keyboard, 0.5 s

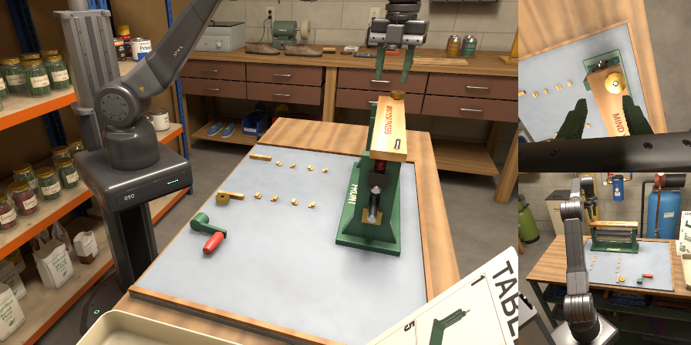R 303 192 830, 0 100 0, 85 0 -52, 46. Base. Camera 468, -1 47 88, 100 1 0

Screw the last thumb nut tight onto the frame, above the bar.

> a96 f26 s29 q47
